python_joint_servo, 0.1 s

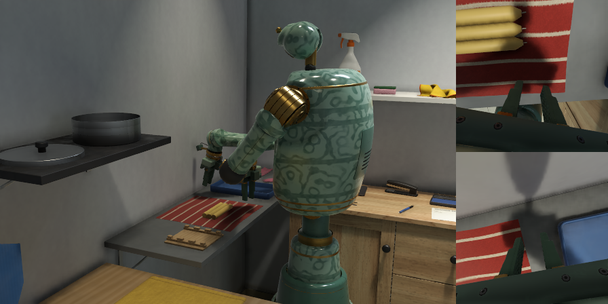R joints 43 21 -44 79 63 -103 67, 549 -185 63, 26 -2 -97, 0 -100 2, 29. L joints 43 -4 -76 88 81 -124 107, 308 -92 55, 0 -1 -100, -29 -96 1, 31. Torso joints 420. Base. Camera -454 1641 652, 43 -88 -21, -90 -44 0
right.servo_j([0.750, 0.364, -0.777, 1.382, 1.093, -1.795, 1.172])
right.gripper.move(0.029)
left.servo_j([0.744, -0.076, -1.328, 1.534, 1.413, -2.173, 1.866])
left.gripper.move(0.031)
torso.move(0.420)
base.move(0.000, 0.000, 0.000)

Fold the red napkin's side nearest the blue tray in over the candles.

right.servo_j([0.797, 0.285, -0.801, 1.225, 1.029, -1.697, 1.107])
left.servo_j([0.716, -0.216, -1.343, 1.367, 1.313, -2.104, 2.035])
